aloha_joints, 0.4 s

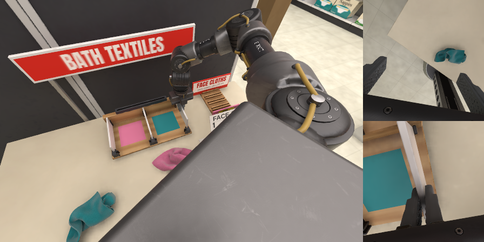R joints 85 54 -115 97 -62 -6 -23, 473 -420 99, 0 -1 -100, -41 -91 1, 7. L joints 150 35 -141 93 -81 45 130, 496 394 526, 0 0 -100, 0 -100 0, 110. Torso joints 864. Base. Head -45 55. Camera 101 -51 729, 41 -41 -82, -71 -71 0
[2.611, 0.610, -2.461, 1.617, -1.408, 0.779, 2.263, 1.00, 1.489, 0.936, -2.005, 1.692, -1.085, -0.111, -0.410, 0.07, 0.864, 0.000, 0.000, 0.000, -0.785, 0.960]

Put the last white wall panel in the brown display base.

[2.611, 0.610, -2.461, 1.617, -1.408, 0.779, 2.263, 1.00, 1.466, 0.927, -2.007, 1.673, -1.064, -0.120, -0.420, 0.00, 0.864, 0.000, 0.000, 0.000, -0.784, 0.960]
